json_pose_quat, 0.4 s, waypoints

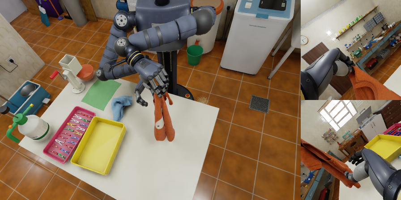R 524 -54 1149, 77 59 -24, 61 -79 0, 36, tips 15 21 124, 21 72 126, 4 72 125, -13 72 122, -28 74 109. L 616 14 1347, 42 45 -79, -54 -57 -61, 0, tips 14 -39 125, 21 -52 126, 4 -50 125, -13 -47 122, -28 -49 109. Base. Camera 973 74 1879, -52 -15 -84, -8 99 -12
{"right": {"position": [0.524, -0.054, 1.149], "rotation": [0.198, -0.744, -0.254, -0.586], "gripper": 0.036, "thumb": [0.015, 0.021, 0.124], "index": [0.021, 0.072, 0.126], "middle": [0.004, 0.072, 0.125], "ring": [-0.013, 0.072, 0.122], "little": [-0.028, 0.074, 0.109]}, "left": {"position": [0.616, 0.014, 1.347], "rotation": [0.302, -0.878, 0.351, -0.119], "gripper": 0.000, "thumb": [0.014, -0.039, 0.125], "index": [0.021, -0.052, 0.126], "middle": [0.004, -0.050, 0.125], "ring": [-0.013, -0.047, 0.122], "little": [-0.028, -0.049, 0.109]}, "base": [0.000, 0.000, 0.000]}

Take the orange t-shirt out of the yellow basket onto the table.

{"right": {"position": [0.539, -0.029, 1.145], "rotation": [0.181, -0.747, -0.226, -0.598], "gripper": 0.037, "thumb": [0.015, 0.022, 0.124], "middle": [0.004, 0.073, 0.125], "little": [-0.028, 0.075, 0.109]}, "left": {"position": [0.615, 0.014, 1.347], "thumb": [0.020, -0.078, 0.106], "index": [0.019, -0.030, 0.116], "middle": [0.005, -0.040, 0.120]}, "base": [0.000, 0.000, -0.001]}
